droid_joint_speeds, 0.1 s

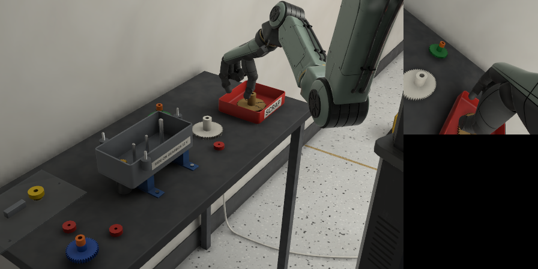R joints 20 7 99 25 -78 -43, 588 -77 879, 0 0 -100, 91 41 0, 24, tips 19 26 149, 20 86 150, 8 53 89, -13 49 80. Torso joints 735. Camera -471 643 1528, 74 -42 -53, -50 -87 0

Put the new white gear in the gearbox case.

[-0.51, -0.31, 0.34, -0.26, 0.16, 0.48, 0.79, 0.000, 0.000, 0.000, 0.000, 0.000, 0.000, 0.000, 0.000, 0.000, 0.000, 0.000, 0.000, 0.000]
